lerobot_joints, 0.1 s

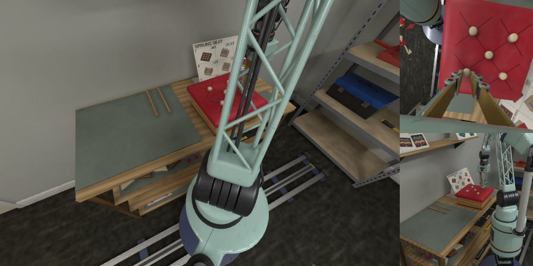R joints 76 19 128 0 33 -137, 159 -534 188, 0 0 -100, 88 -48 0, 24. Torso joints 107. Base. Head -58 54. Camera 19 147 687, 31 -50 -81, -85 -53 0
{"j1.pos": 76.3, "j2.pos": 19.0, "j3.pos": 127.8, "j4.pos": -0.3, "j5.pos": 33.2, "j6.pos": -137.4, "grip.pos": 14, "t1.pos": 107.5, "forward.pos": 0.0, "left.pos": 0.0, "turn_left.pos": 0.0, "pan.pos": -58.0, "tilt.pos": 54.1}

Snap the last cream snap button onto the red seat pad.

{"j1.pos": 76.5, "j2.pos": 19.4, "j3.pos": 127.9, "j4.pos": 0.1, "j5.pos": 32.9, "j6.pos": -137.9, "grip.pos": 9, "t1.pos": 107.6, "forward.pos": 0.2, "left.pos": 0.1, "turn_left.pos": 0.0, "pan.pos": -57.9, "tilt.pos": 54.1}
